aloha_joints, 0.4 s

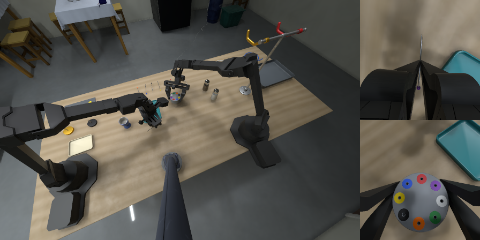R joints 38 37 75 32 84 61, 357 -99 849, -49 28 -82, 51 86 -2, 66. L joints 67 24 91 7 67 1, 213 54 852, -12 -2 -99, 88 46 -11, 1. Camera -98 -16 1449, 45 -12 -88, -25 -97 0
[1.165, 0.413, 1.587, 0.127, 1.170, 0.021, 0.02, 0.670, 0.652, 1.306, 0.557, 1.459, 1.072, 1.00]

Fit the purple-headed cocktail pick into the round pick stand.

[0.946, 0.286, 1.691, 0.554, 1.256, -0.554, 0.00, 0.752, 0.576, 1.301, 0.620, 1.235, 1.561, 0.90]
